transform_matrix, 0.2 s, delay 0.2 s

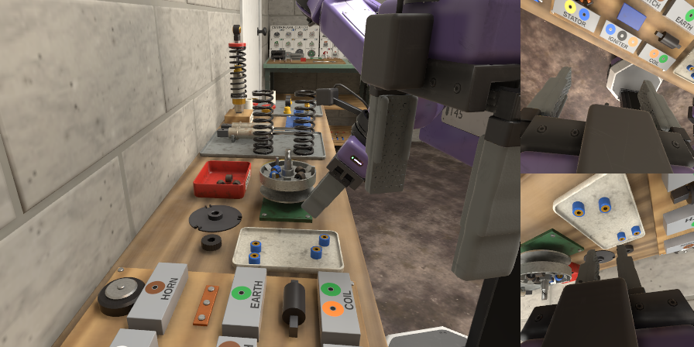R 419 39 97, 48 -29 -83, 55 84 2, 27. L 451 330 241, 0 1 -100, 0 -100 -1, 94. Base. Camera 592 517 352, -16 -91 -38, -98 18 -1
right matrix: -0.688 0.548 0.475 0.419 0.468 0.836 -0.287 0.039 -0.555 0.024 -0.832 0.097; gripper: 0.027
left matrix: 1.000 -0.002 0.000 0.451 -0.002 -1.000 0.005 0.330 0.000 -0.005 -1.000 0.241; gripper: 0.094
base: 0.000 0.000 0.000

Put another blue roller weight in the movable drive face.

right matrix: -0.706 0.505 0.497 0.415 0.417 0.863 -0.286 0.052 -0.573 0.005 -0.820 0.052
left matrix: 1.000 -0.002 0.000 0.451 -0.002 -1.000 0.005 0.329 0.000 -0.005 -1.000 0.241
